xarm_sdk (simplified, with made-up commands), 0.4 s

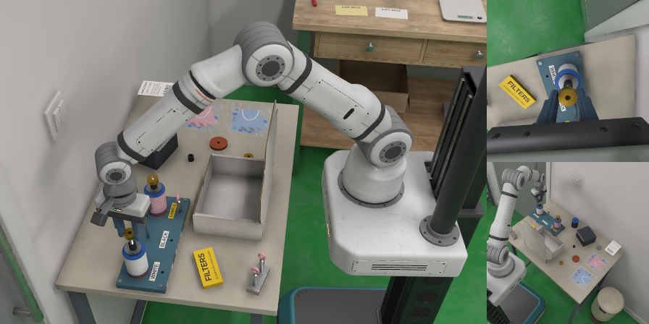R 638 173 162, 0 0 -100, 97 -24 0, 29. Base. Camera 361 985 1182, 1 -72 -70, -100 -2 0
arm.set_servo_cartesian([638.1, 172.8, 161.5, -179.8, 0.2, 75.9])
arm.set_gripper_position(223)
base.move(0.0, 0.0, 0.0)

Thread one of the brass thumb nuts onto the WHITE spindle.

arm.set_servo_cartesian([639.0, 172.8, 152.0, -179.9, 0.2, 75.9])
arm.set_gripper_position(146)
